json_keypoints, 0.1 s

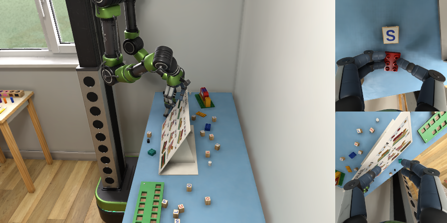R 355 -322 1087, 1 0 -100, -64 -77 -1, 43, tips 0 -31 145, 12 30 147, -12 30 147. L 296 69 744, 2 2 -100, -47 -88 -3, 21, tips 0 19 129, 12 -19 131, -12 -19 131. Base. Camera 418 -1391 1693, -8 85 -53, 100 8 -3
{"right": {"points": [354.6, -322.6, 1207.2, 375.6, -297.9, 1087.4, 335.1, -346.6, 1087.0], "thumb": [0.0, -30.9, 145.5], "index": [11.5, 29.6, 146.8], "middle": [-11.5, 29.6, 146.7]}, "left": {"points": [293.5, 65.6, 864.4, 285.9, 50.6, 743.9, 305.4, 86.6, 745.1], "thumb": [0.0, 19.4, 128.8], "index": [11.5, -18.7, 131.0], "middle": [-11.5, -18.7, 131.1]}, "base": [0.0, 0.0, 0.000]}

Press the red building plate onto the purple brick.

{"right": {"points": [354.5, -322.5, 1207.3, 375.8, -297.5, 1087.5, 334.7, -346.9, 1087.1], "thumb": [0.0, -31.1, 145.5], "index": [11.5, 30.5, 147.0], "middle": [-11.5, 30.5, 147.0]}, "left": {"points": [292.8, 65.4, 864.1, 288.8, 57.1, 743.7, 301.2, 80.0, 744.6], "thumb": [0.0, 12.5, 125.7], "index": [11.5, -12.7, 128.0], "middle": [-11.5, -12.6, 128.1]}, "base": [0.0, 0.1, 0.000]}
